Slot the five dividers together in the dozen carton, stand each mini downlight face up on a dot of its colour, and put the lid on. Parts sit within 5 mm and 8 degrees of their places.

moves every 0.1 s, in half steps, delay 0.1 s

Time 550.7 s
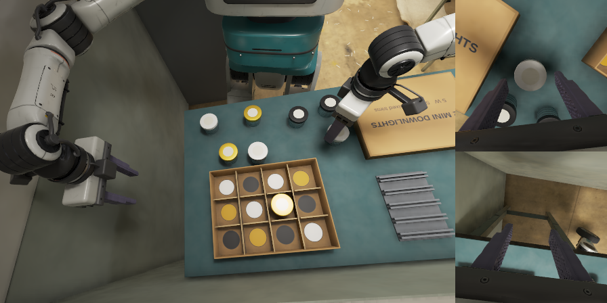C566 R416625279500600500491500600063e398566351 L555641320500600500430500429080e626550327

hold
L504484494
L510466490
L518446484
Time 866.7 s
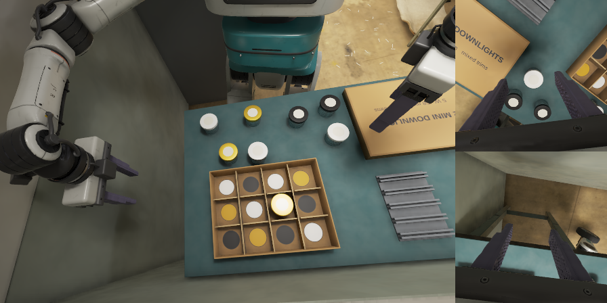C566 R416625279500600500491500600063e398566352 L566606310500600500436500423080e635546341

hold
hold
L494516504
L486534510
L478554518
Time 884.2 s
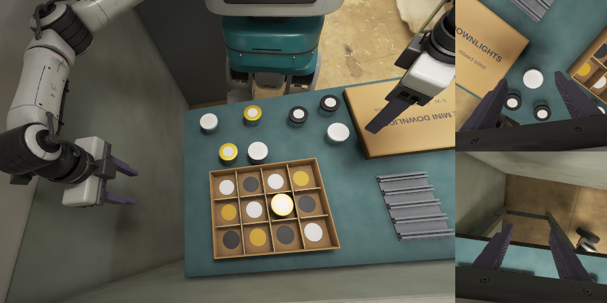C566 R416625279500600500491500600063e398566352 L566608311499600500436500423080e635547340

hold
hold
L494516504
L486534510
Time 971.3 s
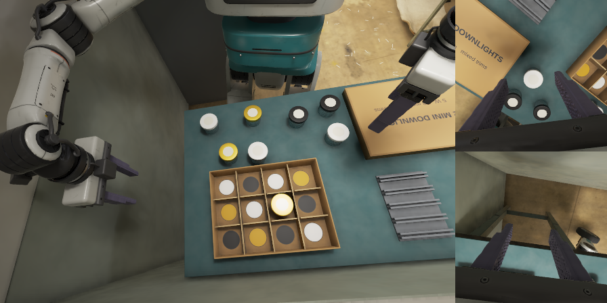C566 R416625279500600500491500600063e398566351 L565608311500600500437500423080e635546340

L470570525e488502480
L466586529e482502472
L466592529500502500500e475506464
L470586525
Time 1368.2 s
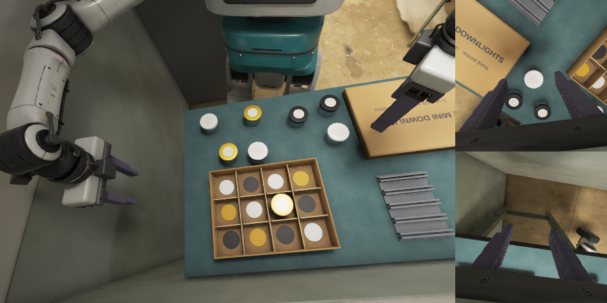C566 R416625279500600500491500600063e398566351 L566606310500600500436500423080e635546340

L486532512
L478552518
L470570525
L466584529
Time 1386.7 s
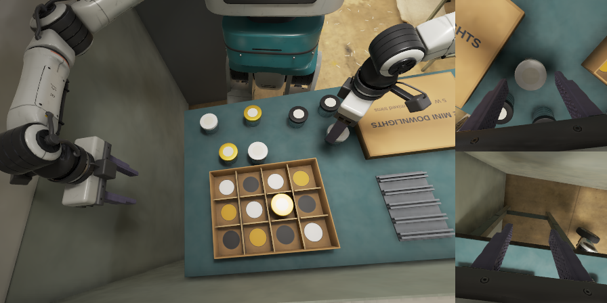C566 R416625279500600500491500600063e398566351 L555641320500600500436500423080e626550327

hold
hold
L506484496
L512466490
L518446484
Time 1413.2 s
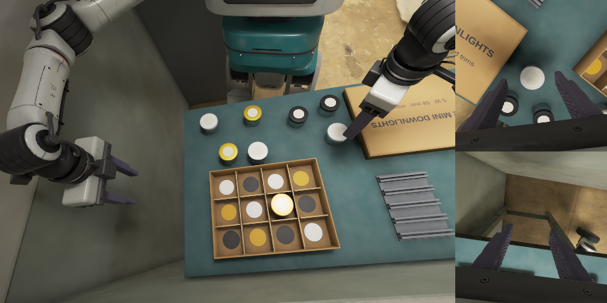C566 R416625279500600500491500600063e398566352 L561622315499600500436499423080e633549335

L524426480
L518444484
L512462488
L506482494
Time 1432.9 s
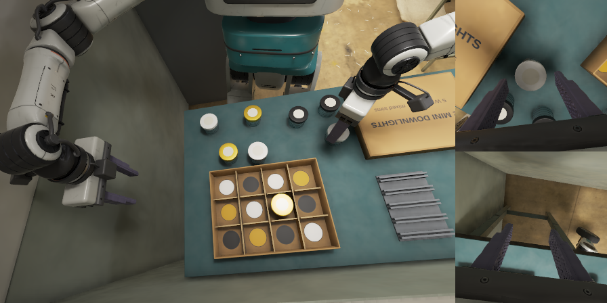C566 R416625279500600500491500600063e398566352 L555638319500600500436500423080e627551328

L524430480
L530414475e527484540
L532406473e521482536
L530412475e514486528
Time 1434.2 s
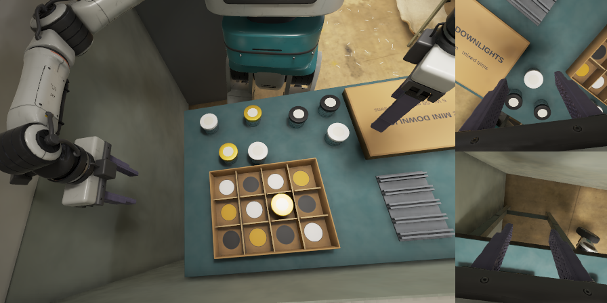C566 R416625279500600500491500600063e398566352 L566606310500600500436500423080e635546340

L478554518
L470570525
L466584529e482502472
L464592529e473502464
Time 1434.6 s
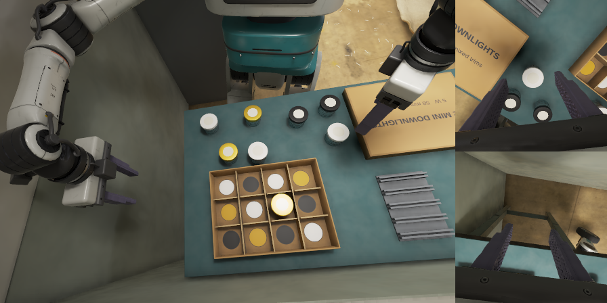C566 R416625279500600500491500600063e398566351 L562617314500600500436500423080e633547337

L470586525e471508462
L480574518
L488556510
L494538506
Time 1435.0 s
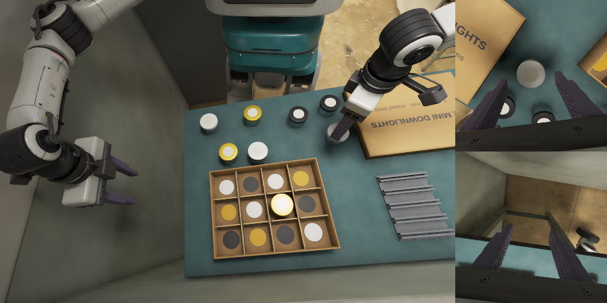C566 R416625279500600500491500600063e398566351 L556635319500600500436500423080e627549329

L498520502
hold
hold
hold
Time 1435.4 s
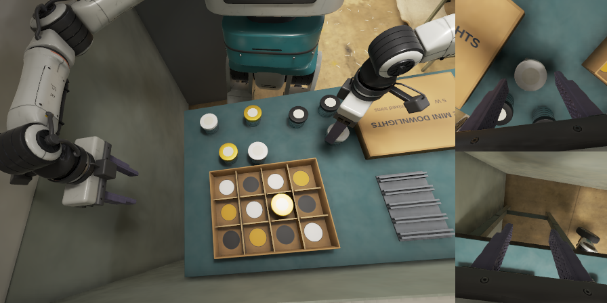C566 R416625279500600500491500600063e398566351 L555641320500600500436500423080e626551327

hold
L506484496
L512466490
L518446484
L524430482
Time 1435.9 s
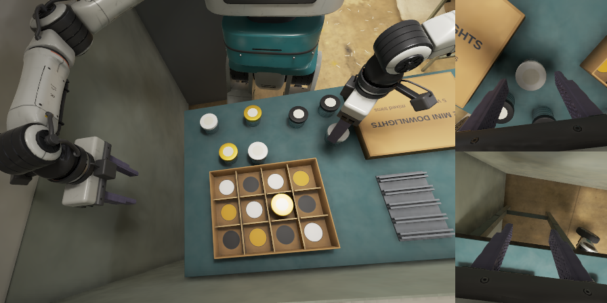C566 R416625279500600500491500600063e398566352 L556637319500600500436500423080e628550329

L528414478e523482538
L532406473
L530412475
L526426480
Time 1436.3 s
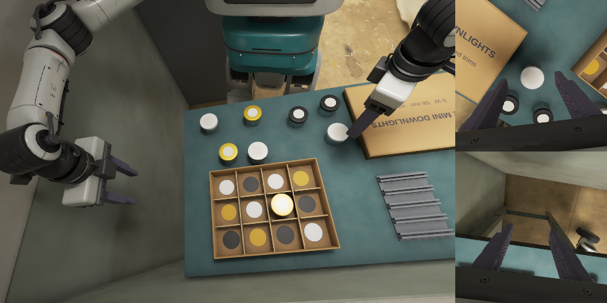C566 R416625279500600500491500600063e398566352 L562619314499600500436499423080e634548338

L518446484
L512464488
L506482494
hold
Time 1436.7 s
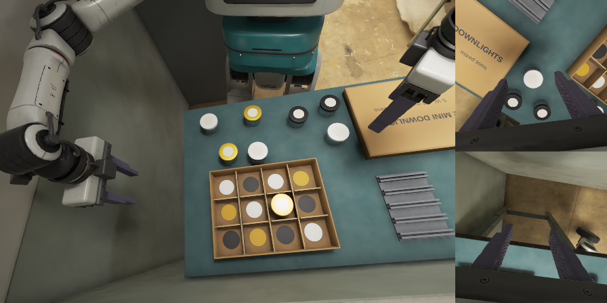C566 R416625279500600500491500600063e398566352 L566606310499600500436500423080e635546340

hold
hold
L494516506
L486534512
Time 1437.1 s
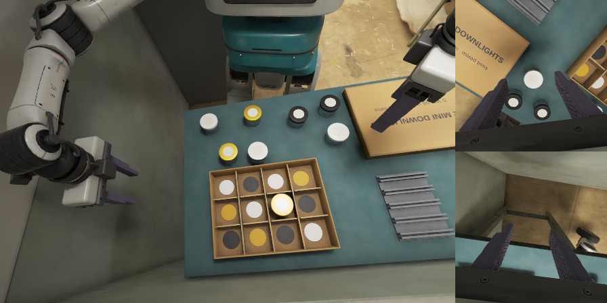C566 R416625279500600500491500600063e398566352 L566606310500600500436500423080e635546340

L478554518e492498488
L470570525
L466584529
L466592529500500500500
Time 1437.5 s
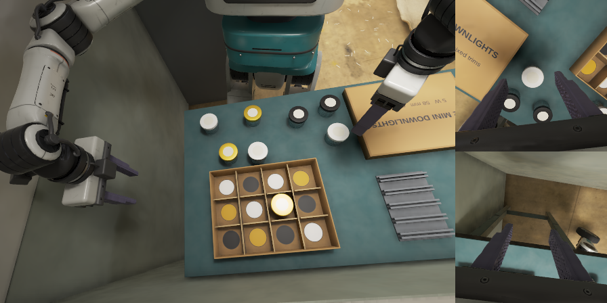C566 R416625279500600500491500600063e398566351 L561619315500600500436500423080e633546337

L472586524
L478574518e475510468
L486556510
L494538506
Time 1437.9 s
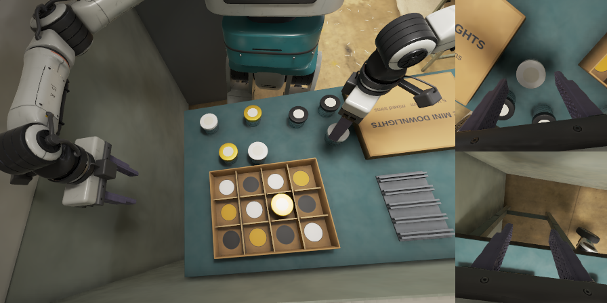C566 R416625279500600500491500600063e398566352 L555637320501600500436501423080e627549329

L500520502e502516496
L500506500e504512500
hold
hold
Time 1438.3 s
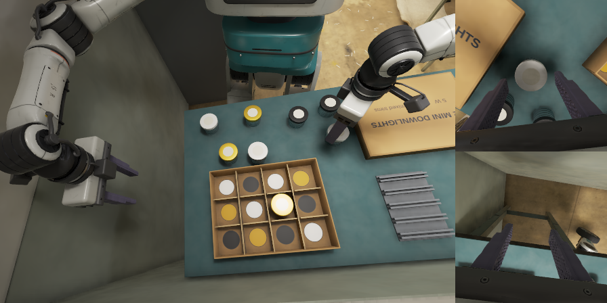C566 R416625279500600500491500600063e398566351 L555641320500600500436500423080e626551327

L506484496
L512466490
L518446484
L522430482
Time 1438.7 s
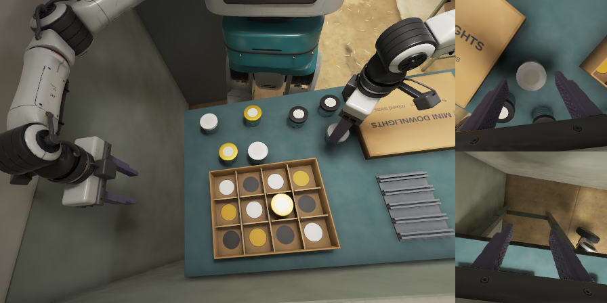C566 R416625279500600500491500600063e398566351 L557636318500600500436500423080e628551329

L528414478
L532406473e523484536
L530412475e514482528
L526426480
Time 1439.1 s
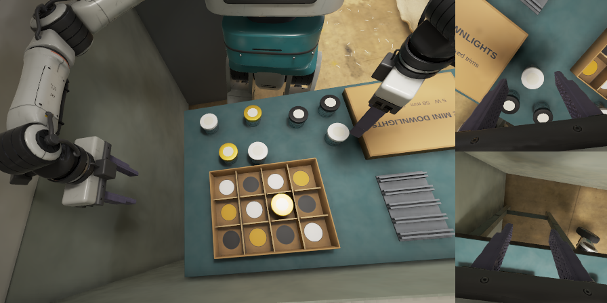C566 R416625279500600500491500600063e398566351 L563617313500600500436499423080e634549337

L520446484
L512464490
L506482494
L502494498
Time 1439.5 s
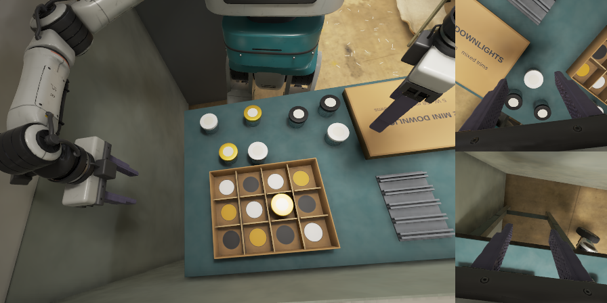C566 R416625279500600500491500600063e398566352 L566606310500600500436500423080e635547340

hold
hold
L494516506
L486534510
L478554516
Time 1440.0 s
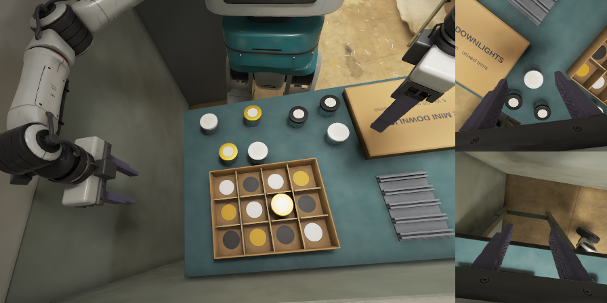C566 R416625279500600500491500600063e398566352 L566607311500600500436500423080e635547340

L470570525e488502480
L466584529e480502472
L464592529e477508464
L470586525e477514464
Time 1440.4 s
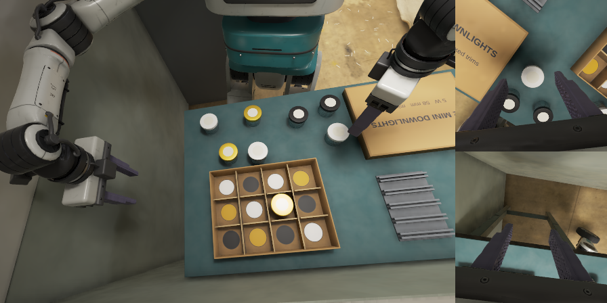C566 R416625279500600500491500600063e398566352 L560622316501600500436500423080e632547335

L478574518e479518468
L488556510e486514478
L494538506
L498520502
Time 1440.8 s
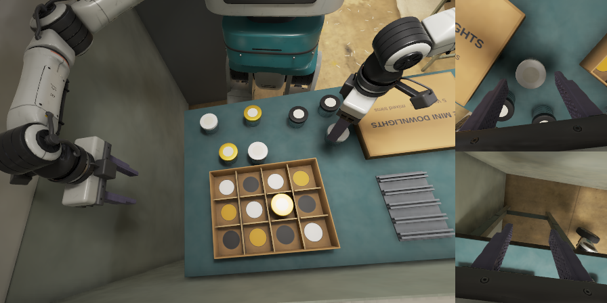C566 R416625279500600500491500600063e398566352 L555638320501600500436500423080e627550328

hold
hold
hold
L504484496
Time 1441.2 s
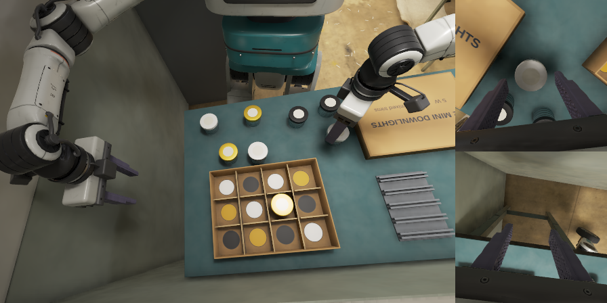C566 R416625279500600500491500600063e398566352 L555641320500600500436500423080e626551327

L510466490
L518446484
L524430482
L530414477
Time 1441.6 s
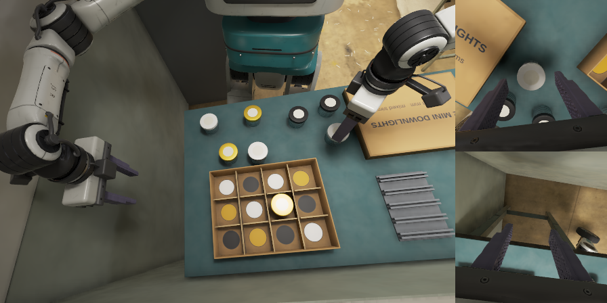C566 R416625279500600500491500600063e398566352 L558632317500600500436500423080e629550331

L532406473e521484536
L530412475e514484528
L526426480e508486520
L520446486
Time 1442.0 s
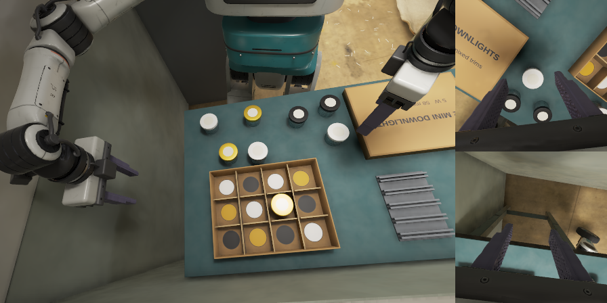C566 R416625279500600500491500600063e398566352 L564613312500600500436500423080e634548339

L512464490
L506482494
hold
hold
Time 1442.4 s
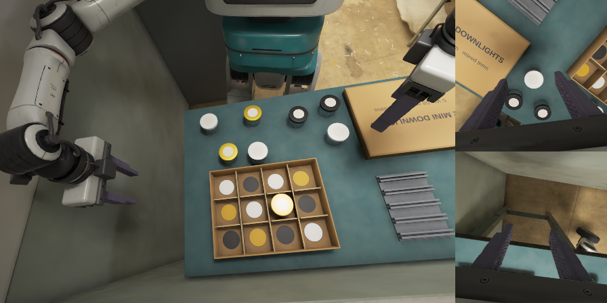C566 R416625279500600500491500600063e398566352 L567606310500600500436500423080e635546340

hold
L492514506
L486532512
L478554516
L470572525
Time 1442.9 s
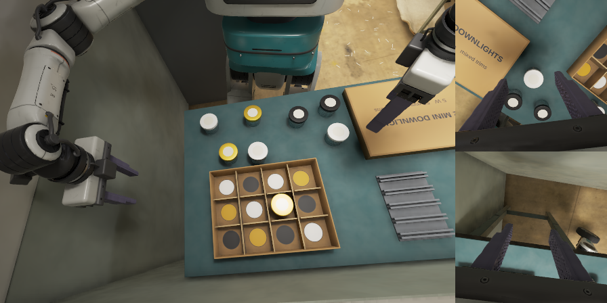C566 R416625279500600500491500600063e398566351 L565609312500600500436500423080e634546339

L466584529e482504472
L464590529e475504464
L470586525e475514462
L480574518e481514470
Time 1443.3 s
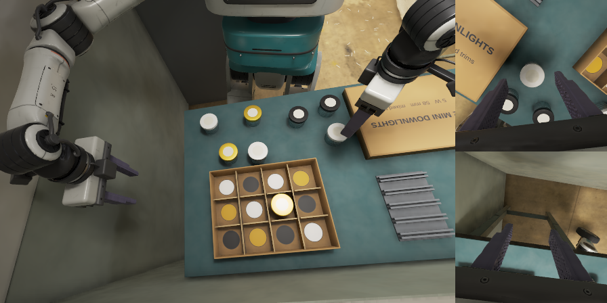C566 R416625279500600500491500600063e398566351 L558627317501600500436500423080e630548333

L488556510
L494538504
L498520502
L500506500
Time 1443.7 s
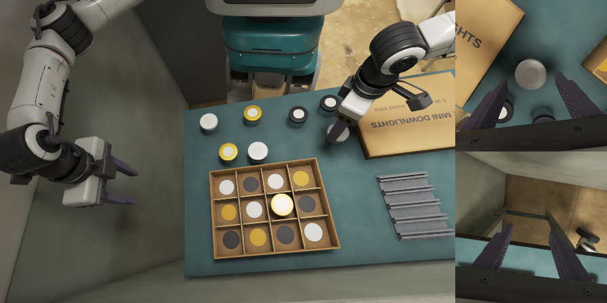C566 R416625279500600500491500600063e398566351 L555640320501600500436500423080e626550327

hold
hold
hold
L504484496
L510468490
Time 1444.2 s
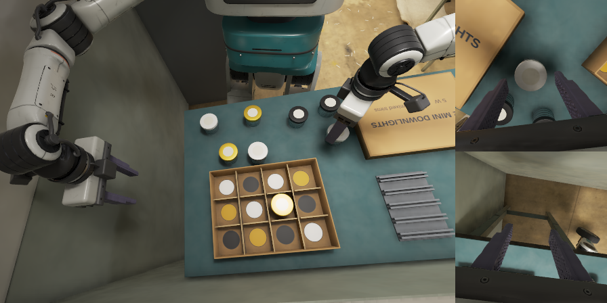C566 R416625279500600500491500600063e398566352 L555641320500600500436500423080e626551327

L518448486
L524430482
L530414475
L532406473e525484538
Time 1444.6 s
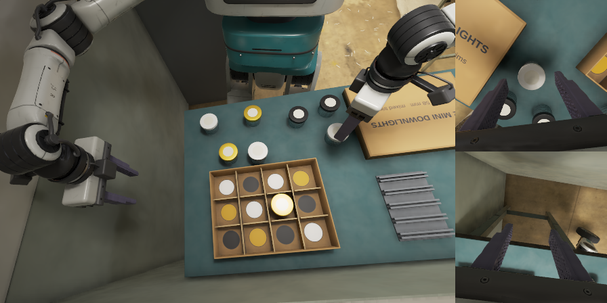C566 R416625279500600500491500600063e398566352 L558630317500600500436500423080e631549333

L530412475e517482530
L526424480
L518444486
L512464490
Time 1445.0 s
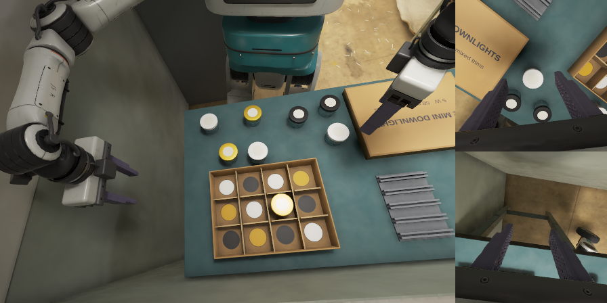C566 R416625279500600500491500600063e398566352 L565611312500600500436500423080e635547340

L506484494
L502496496500500500500
L500500500
hold
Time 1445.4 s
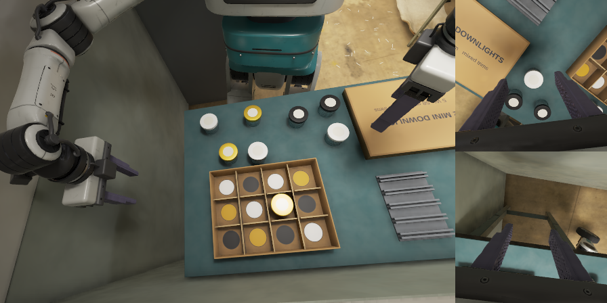C566 R416625279500600500491500600063e398566352 L566606310500600500436500423080e635546340

L498502500
L494514504
L488532510
L478554518
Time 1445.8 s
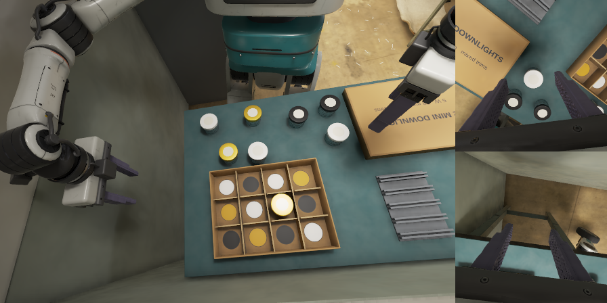C566 R416625279500600500491500600063e398566352 L565608311500600500436500423080e635546340

L470572525
L466584529e482502472
L464590529e473502464
L470586525e473508464
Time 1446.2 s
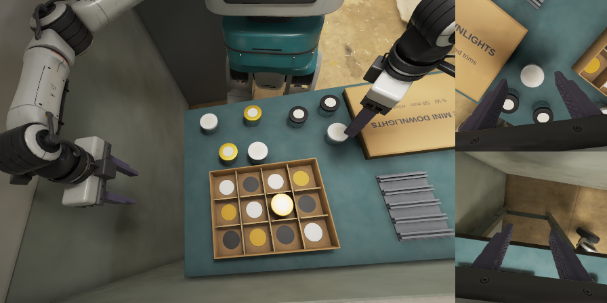C566 R416625279500600500491500600063e398566352 L559624316500600500436500423080e632547335

L478574518
L488556510
L494538506
L498520502
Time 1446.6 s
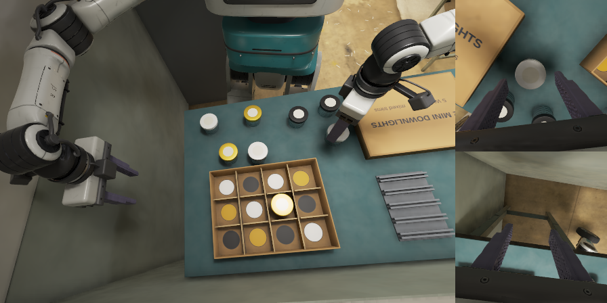C566 R416625279500600500491500600063e398566351 L555639320500600500436500423080e627550328

hold
hold
hold
L506484496
L512468490
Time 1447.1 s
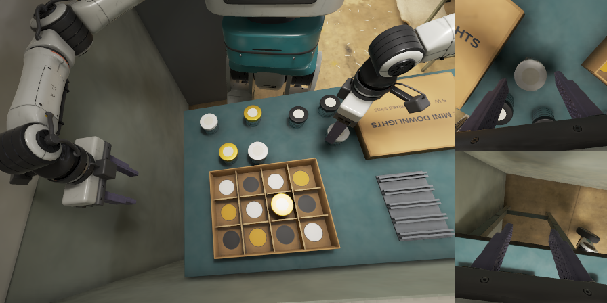C566 R416625279500600500491500600063e398566351 L555641320500600500436500423080e626551327

L518448484
L524430480
L528412476e525482538
L532406473
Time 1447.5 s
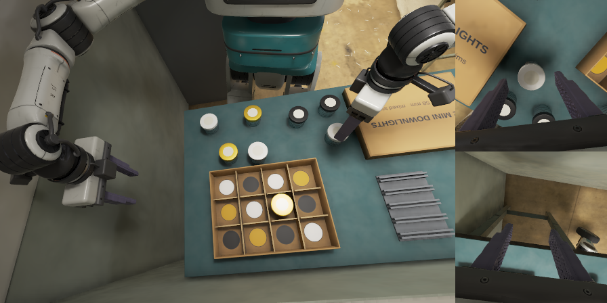C566 R416625279500600500491500600063e398566351 L558630317499600500436500423080e631550333

L530412475
L526426480
L518444486
L512464490
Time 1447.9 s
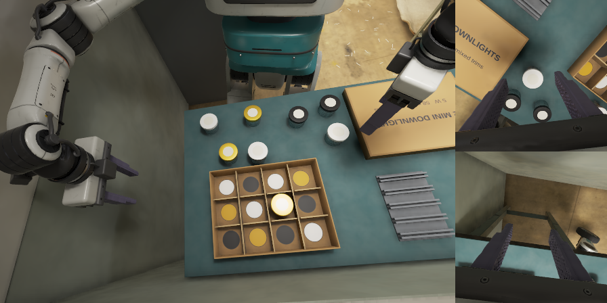C566 R416625279500600500491500600063e398566352 L565611312499600500436499423080e635547340

L506482494
hold
hold
hold
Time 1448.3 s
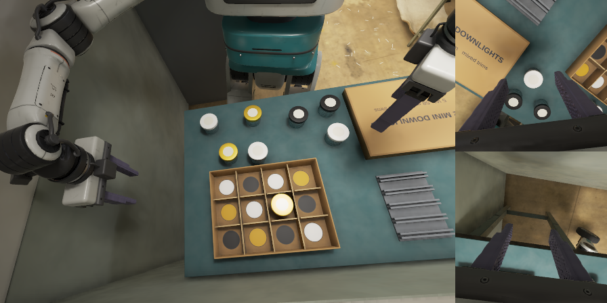C566 R416625279500600500491500600063e398566352 L566606310500600500436500423080e635546340

L494516506
L486534512
L478554518e492500488
L470570525e488498482
